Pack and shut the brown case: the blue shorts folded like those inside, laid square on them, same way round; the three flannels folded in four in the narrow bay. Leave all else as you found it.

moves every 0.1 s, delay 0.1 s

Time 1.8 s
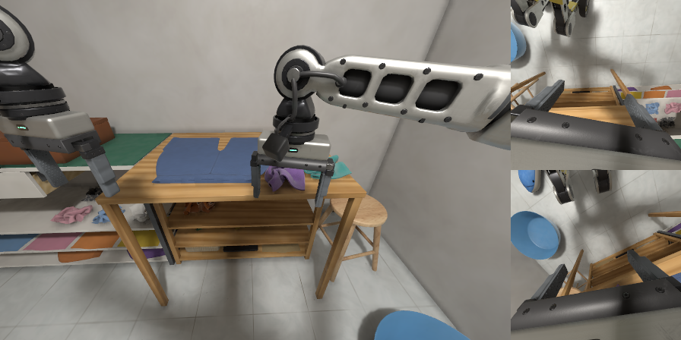C531 R516557319500600500403500523110e578512285 L424547314500600500403500523110e380506259 E513530

hold
R500499500 L500499500
R500495500e500495500 L500495500e500495500
R500490500e500490500 L500490500e500490500
R500485500e500485500 L500486500e500485500
R500482500e500482500 L500482500e500482500
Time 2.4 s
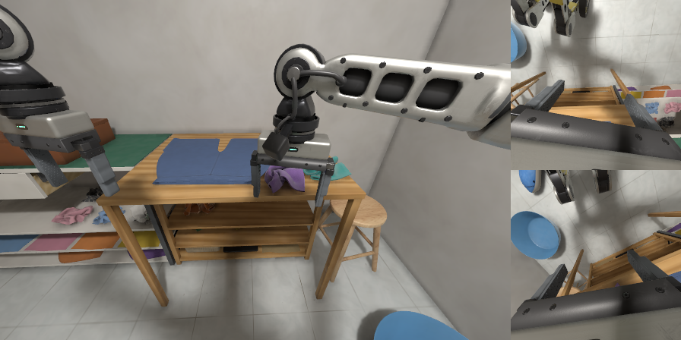C531 R516557319500600500403500523110e578512285 L424546314500600500403500523110e380506259 E513530

R500478500e500479500 L500477500e501479500
R500476500e499478500 L500475500e501477500
R500476500e500478500 L500477500e501478500
R500478500e500479500 L500478500e500479500
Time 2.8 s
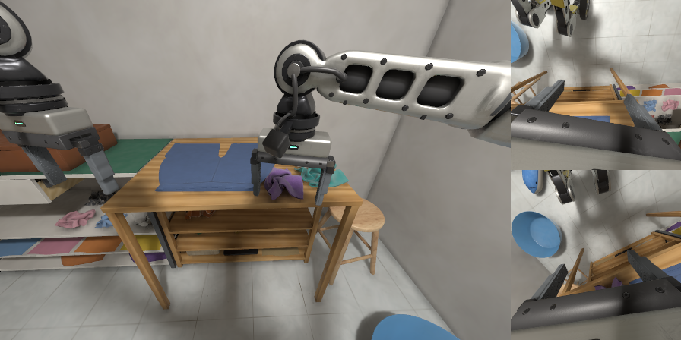C531 R516556319500600500403500523110e578510285 L424545314500600500403500523110e380504259 E513530

R500479500e500479500 L500479500e500479500
R500480500e500479500 L500480500e500479500
R500480500e500479500 L500480500e500479500
R500479500e500479500 L500479500e500479500
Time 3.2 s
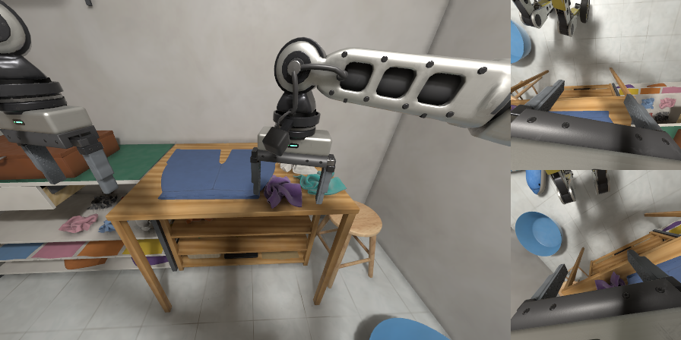C531 R516555319500600500403500523110e578511285 L424545314500600500403500523110e380505259 E513530

R500480500e500480500 L500480500e500480500
R500480500e500480500 L500480500e500480500
R500481500e500480500 L500481500e500480500
R500480500e500480500 L500480500e500480500
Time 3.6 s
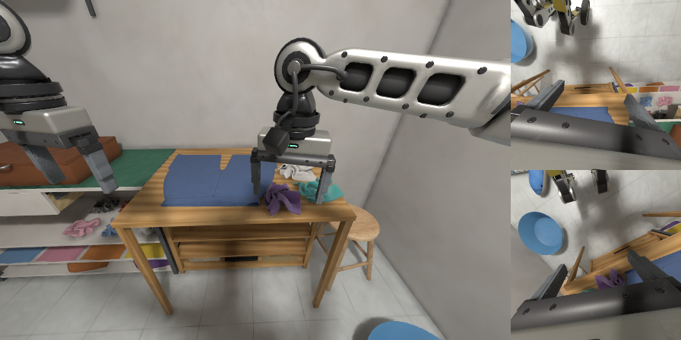C531 R516555319500600500403500523110e578511285 L424545314500600500403500523110e380505259 E513530

R500481500e500481500 L500481500e500481500
R500480500e500481500 L500480500e500480500
R500480500e500480500 L500480500e500480500
R500480500e500480500 L500480500e500480500
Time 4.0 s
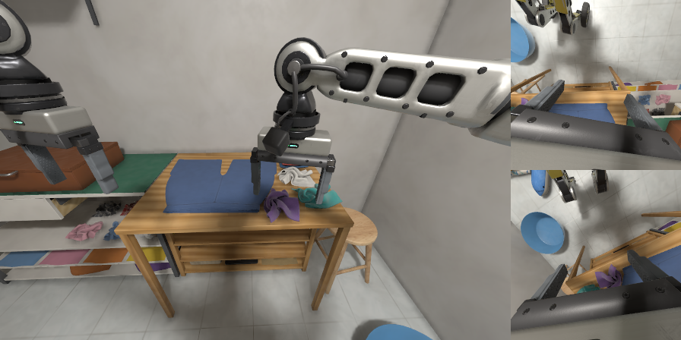C531 R516555319500600500403500523110e578511285 L424545314500600500403500523110e380505259 E513530

R500481500e500481500 L500481500e500481500
R500482500e500481500 L500482500e500482500
R500482500e500481500 L500482500e500482500
R500481500e500481500 L500481500e500481500
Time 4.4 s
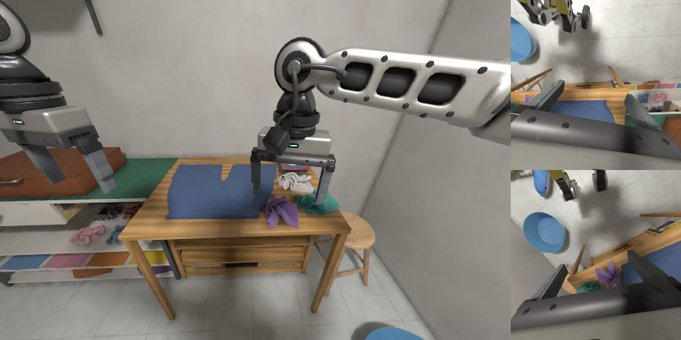C531 R516555319500600500403500523110e578511285 L424545314500600500403500523110e380505259 E513530

R500481500e500481500 L500481500e500481500
R500482500e500482500 L500482500e500481500
R500485500e501483501 L500485500e499483500
R500489500e501485501 L500489500e498487501
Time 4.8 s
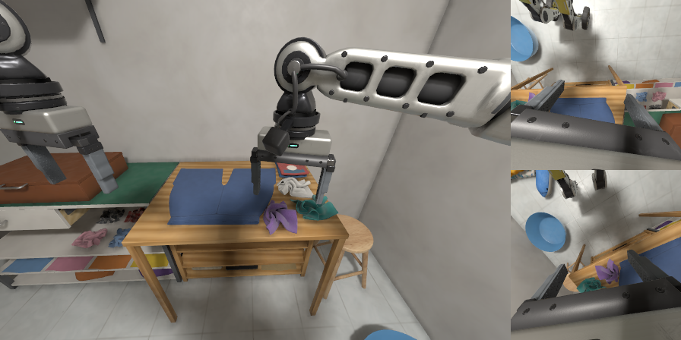C531 R516555319500600500403500523110e578511285 L424545314500600500403500523110e380505259 E513530

R500494500 L500494500e499493501
hold
hold
hold
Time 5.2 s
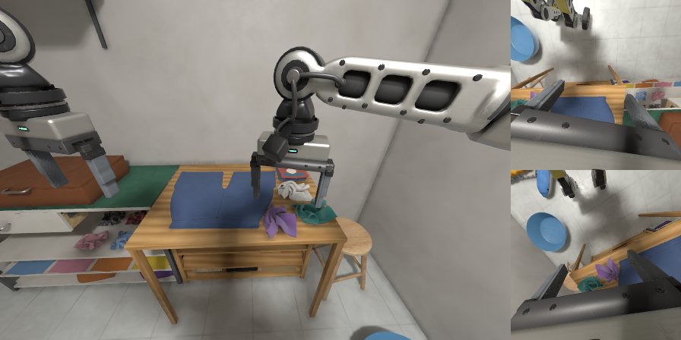C531 R516557319500600500403500523110e578512285 L424547314500600500403500523110e380507259 E513530

hold
hold
E507501
E529503
E562507
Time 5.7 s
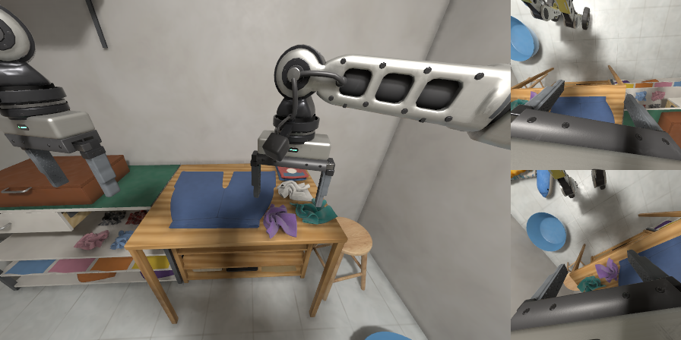C531 R516557319500600500403500524110e579512285 L425547315500600500403500524110e380506260 E514530

E594511
E614513
E617514
E601512
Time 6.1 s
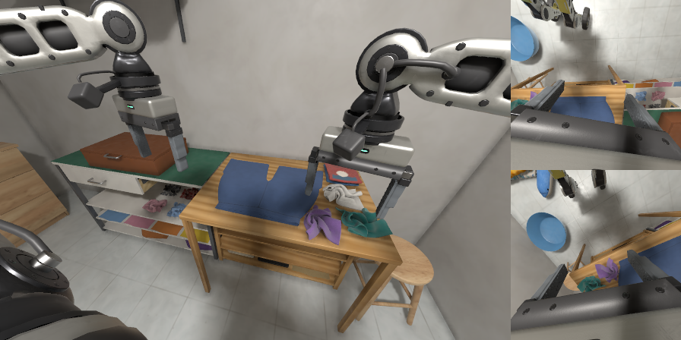C533 R545556309500600500417500555110e593511255 L458546335500600500417500555110e397506299 E533532

E570508
hold
hold
hold
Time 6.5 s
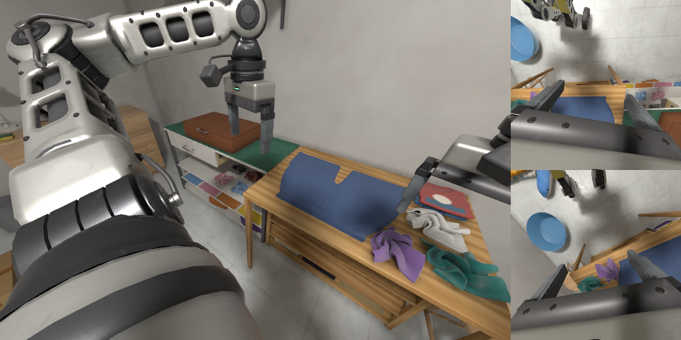C535 R569555289500600500440500580110e596510222 L496545343500600500440500580110e427505330 E553535

hold
hold
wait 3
L501502502
L503506504501501499500
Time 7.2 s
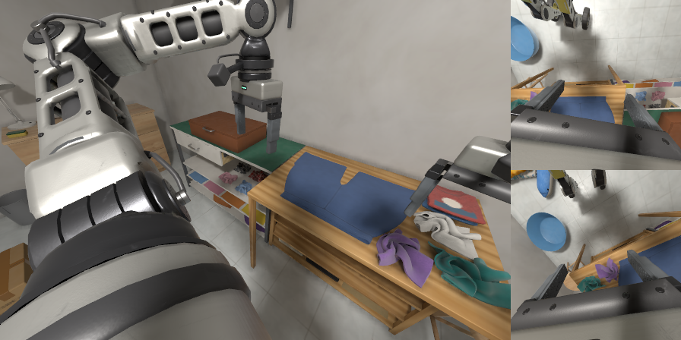C536 R571555286500600500443500582110e595510219 L500545344500600500443500582110e430505332 E555535

L505511507502502499500
L506515509503503498500
L507519512503504498500e501516509
L510522514504505497500e502520511
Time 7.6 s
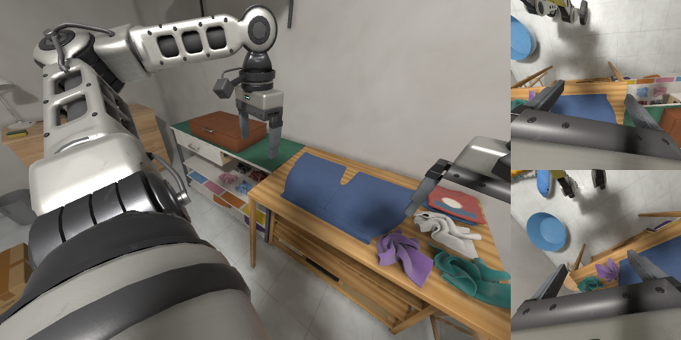C536 R571555286500600500443500582110e595510219 L502550347502600503446498584110e431507334 E555535

L512526515505506496500e502521510
L513530515506507496500e502522509
L514533515507508496500e501526509
L515535515507509495500e500529508
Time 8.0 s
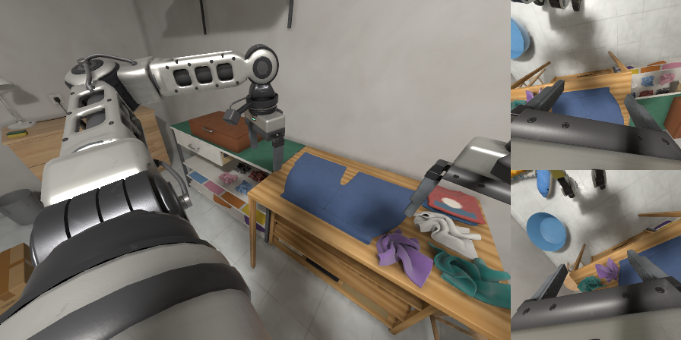C536 R571555286500600500443500582110e595510219 L507563354508599511454494589110e432516338 E555535

L516537514508510494500e499532506
L517538512509511493500e498535504
Re500499500 L518539508509512493500e498539502
L519539506510512492500e497542499
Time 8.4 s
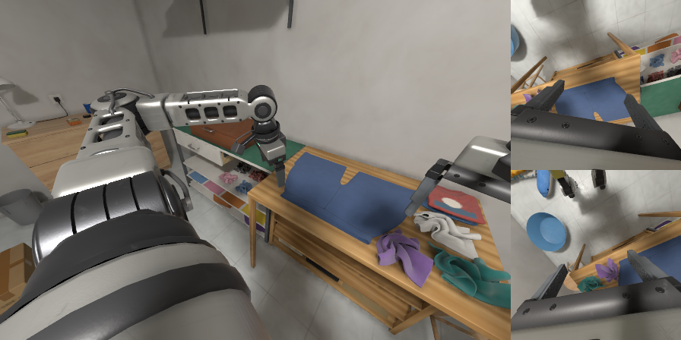C536 R571555286500600500443500582110e595510219 L514580360520596520468487594110e432530341 E555535

L519539502511512491500e496542495
L517537499511513491500e494543490
L516533495512513491500e493543486
L515530493513512491500e492541483
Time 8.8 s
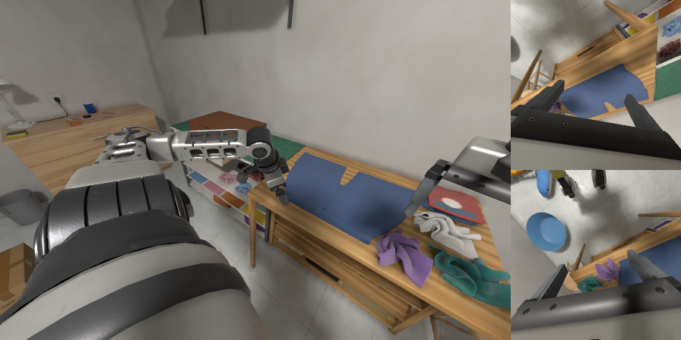C536 R571555286500600500443500582110e595510219 L522597360537588530485474595110e430548339 E555535

L513527491514511492500e492538480
L510524490515510493500e491535477
L507520489516510494500e491532474
L505518487516509495500e492530472
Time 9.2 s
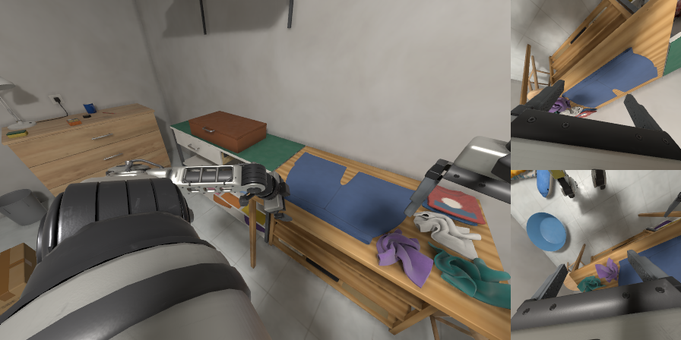C536 R571555286500600500443500582110e595510219 L527609356552575540496455589110e427565330 E555535

L505515485516508496500e493528471
L505512483516508497500e494525471
L505508481517508497500e494522470
L505504478517508497500e494520468
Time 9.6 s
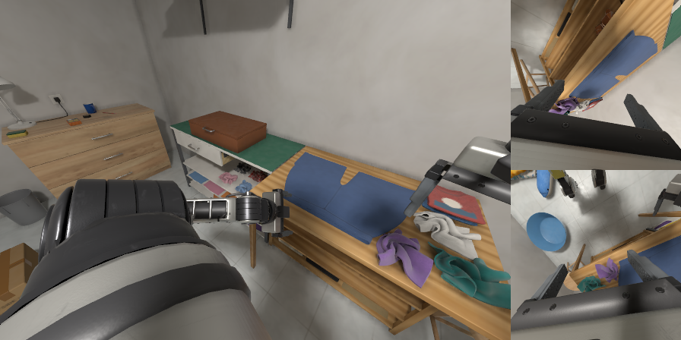C536 R571555286500600500443500582110e595510219 L530615349562561550504434575110e424577318 E555535

L505501476516508497500e495518467
L505499475515507497500e496516467
L505497474515507498500e496513468
L505494475515507499500e497511468
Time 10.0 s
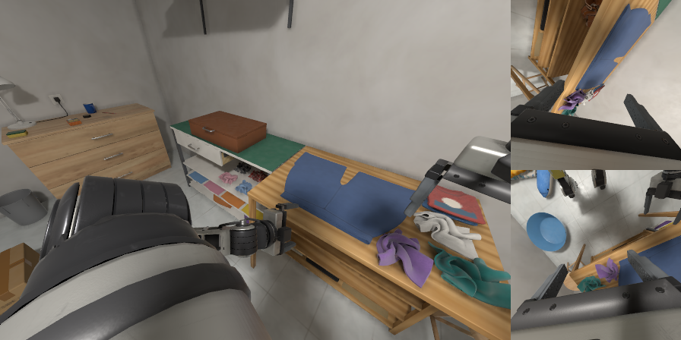C536 R571555286500600500443500582110e595510219 L532615338571545555509418556110e421585303 E555535

L505492475514506499500e498509469
L504492476514505499500
L504491477513505499500
L504491479512504500500
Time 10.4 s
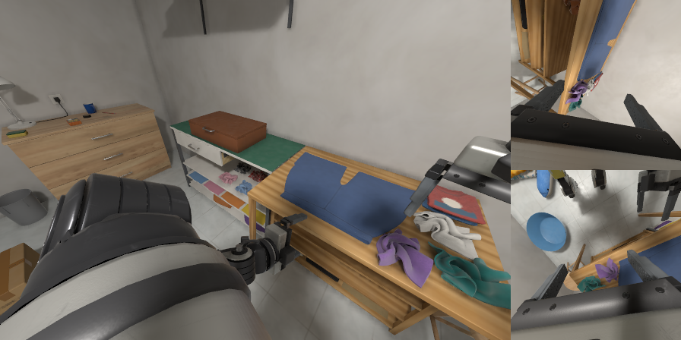C536 R571555286500600500443500582110e595510219 L534612327576532557512407536110e420590289 E555535

L503491481511504500500
L503491482509503500500e500501478
L503491484508503500500e501501479
L503492487508503500500
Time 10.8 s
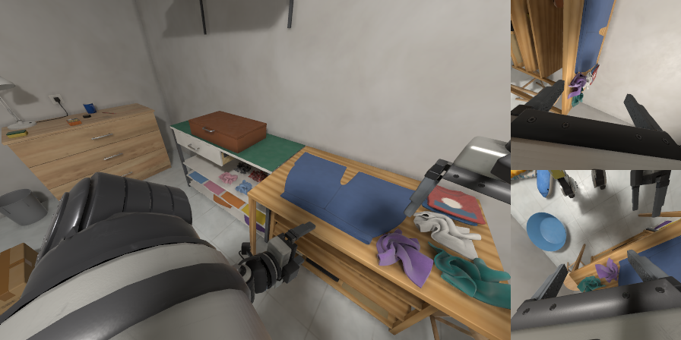C536 R571555286500600500443500582110e595510219 L535608318579523557514403520110e420591279 E555535

L502494490506502500500
L502496492504501500500
L501497494503501500500
L500498497
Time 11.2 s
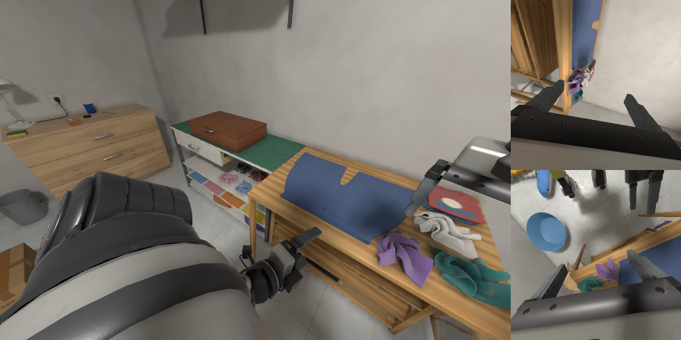C536 R571555286500600500443500582110e595510219 L536605314581518556514402511110e420591274 E555535

L500499499501500500500
hold
hold
R505507484
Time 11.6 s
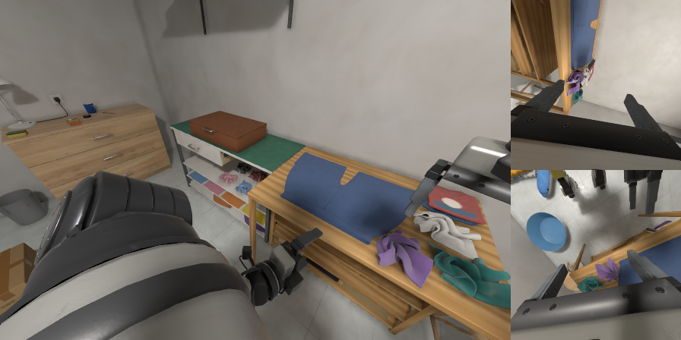C536 R571555286500600500443500582110e595510219 L536605313581517556514402510110e420591273 E555535

R509514468
R511517461
R510517462
R510517463
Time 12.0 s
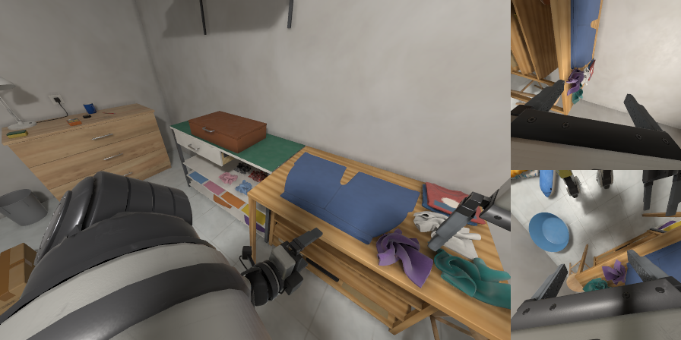C536 R575561273500600500443500582110e601513209 L536605313581517556514402510110e420591273 E555535

R510516463
R510516463
R510516463
R511516463
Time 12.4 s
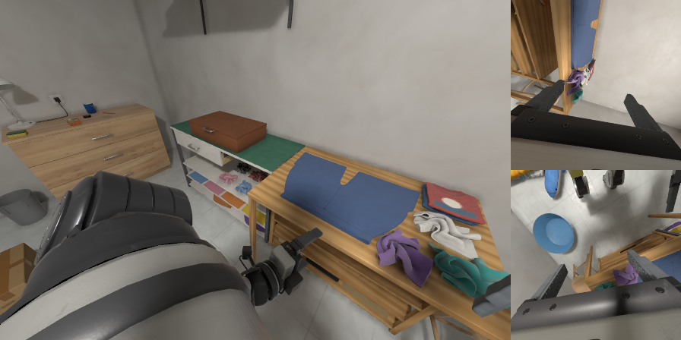C536 R579568259500600500443500582110e606518192 L536605313581517556514402510110e420591273 E555535

R510517463e500509459
R510517463
R510516463
R511516463
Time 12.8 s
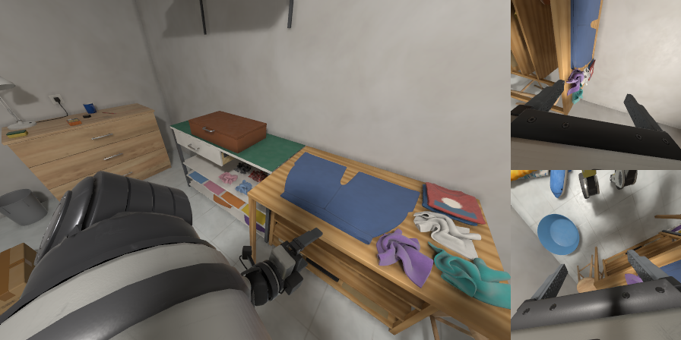C536 R583575242500600500443500582110e606523173 L536605313581517556514402510110e420591273 E555535

R511516463
R510516464
R510516464
R510516463
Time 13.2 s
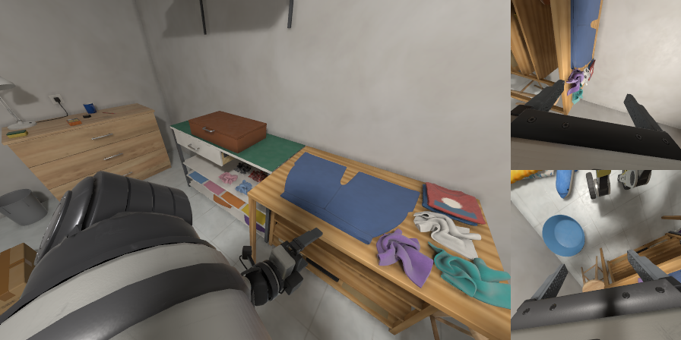C536 R589583223500600500443500582110e601529154 L536605313581517556514402510110e420591273 E555535

R509515465
R506509479
R502503494
hold
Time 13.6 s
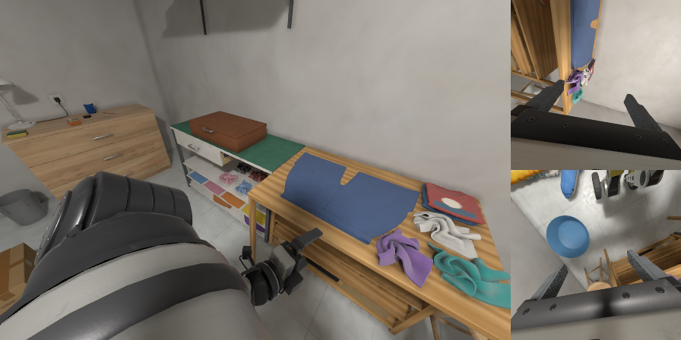C535 R592588212500600500443499582110e592533140 L536605313581517556514402510110e420591273 E555535

R500500500
hold
B500500503
B500500509
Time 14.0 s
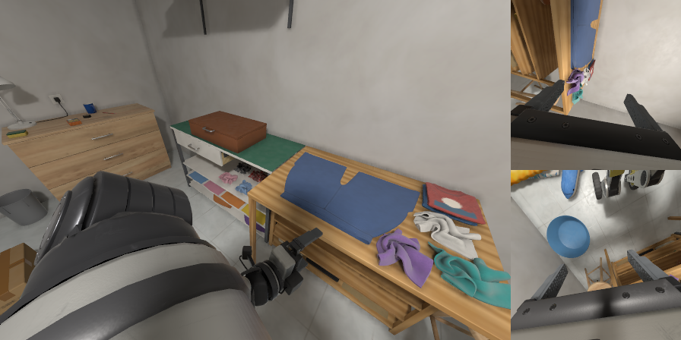C536 R592589212500600500443500582110e592533139 L536605313581517556514402510110e420591273 E555535

B500500515
B500500521
R500500501 B500500527
B500500533
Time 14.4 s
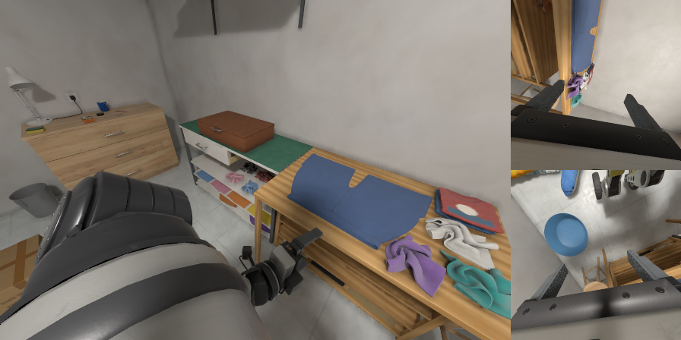C536 R592589212500600500443500582110e591533138 L536605313581517556514402510110e421591273 E555535

B500500538
B500500543
B500500549
B500500554
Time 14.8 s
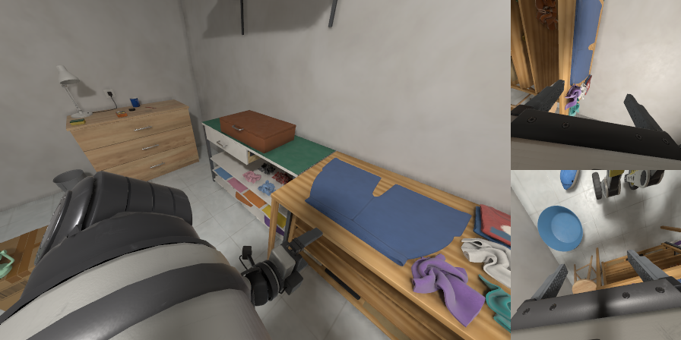C536 R592589212500600500443500582110e592533140 L536605313581517556514402510110e420591273 E555535

B500500558
L499500500 B500500562
R500500501 B500500566
B500500570
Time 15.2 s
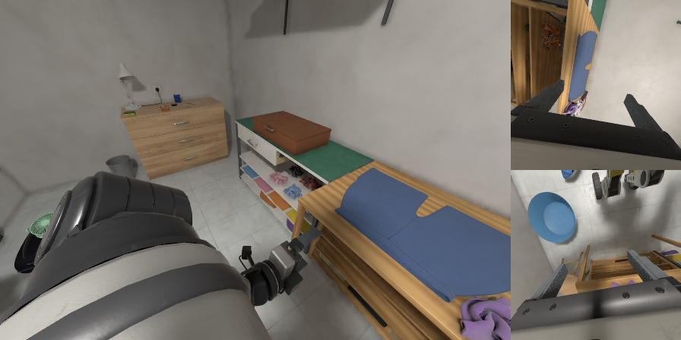C536 R592589212500600500443500582110e592533140 L536605313581517556514402510110e420591273 E555535

B500500573
B500500576
B500500578
L500500501 B500500580
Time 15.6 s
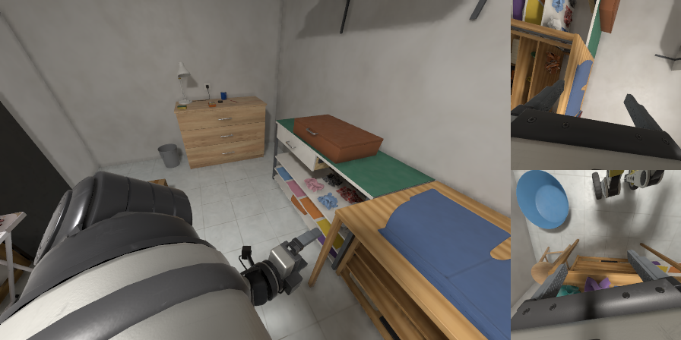C536 R592589212500600500443500582110e590533137 L536605313581517556514402510110e422590275 E555535

B500500581
B500500582
B500500583
B500500583
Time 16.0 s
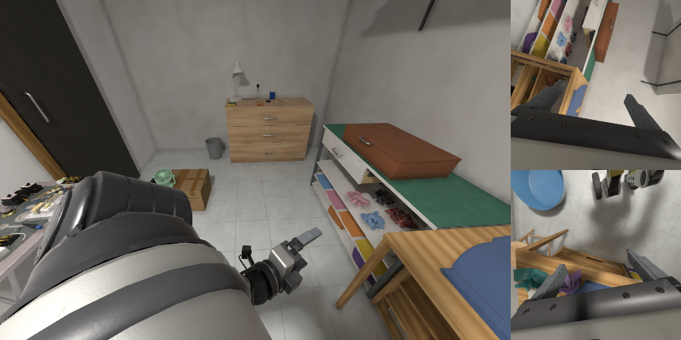C536 R592589212500600500443500582110e590533137 L536605314581517556514402510110e422590275 E555535

B500500583
B500500582
B500500581
B500500579
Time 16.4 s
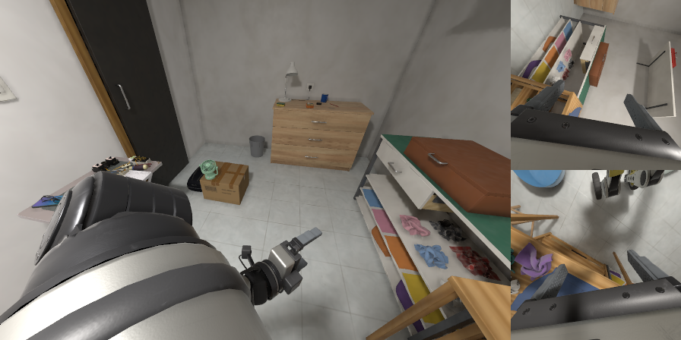C536 R592589212500600500443500582110e592533140 L536605314581517556514402510110e420590273 E555535

B500500576
B500500574
B500500571
B500500567
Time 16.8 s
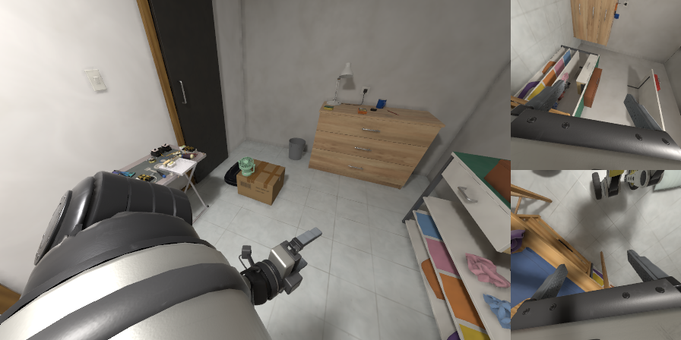C536 R592589212500600500443500582110e590533137 L536605314581517556514402510110e421590275 E555535

B500500564
B500500560
B500500555
B500500550
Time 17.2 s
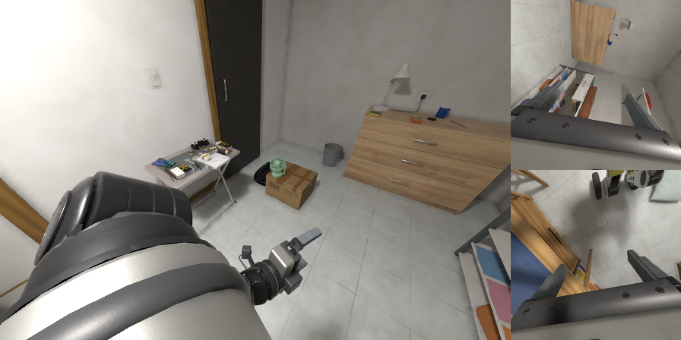C536 R592589212500600500443500582110e591533138 L536605314581517556514402510110e421590274 E555535

L501500499 B500500545
R500500499 B500500540
B500500535
B500500529
